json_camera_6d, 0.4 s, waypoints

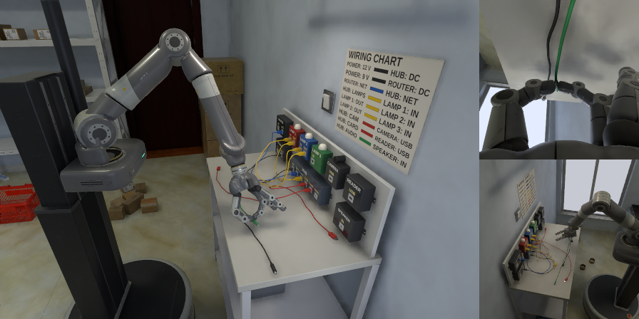R 53 218 967, 29 96 2, 86 -27 42, 2, tips 0 -18 159, 30 112 167, 0 7 161, -30 112 167. Camera 671, -1 -89 -45
{"arm": {"position": [0.053, 0.218, 0.967], "rotation": [-0.412, 0.105, 0.905, 0.864, -0.270, 0.425], "gripper": 0.002, "thumb": [0.000, -0.018, 0.159], "index": [0.030, 0.112, 0.167], "middle": [0.000, 0.007, 0.161], "ring": [-0.030, 0.112, 0.167]}}

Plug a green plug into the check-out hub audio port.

{"arm": {"position": [0.052, 0.199, 0.957], "rotation": [-0.419, 0.103, 0.902, 0.862, -0.267, 0.431], "gripper": 0.001, "thumb": [0.000, -0.009, 0.154], "index": [0.030, 0.100, 0.175], "middle": [0.000, -0.006, 0.153], "ring": [-0.030, 0.104, 0.172]}}
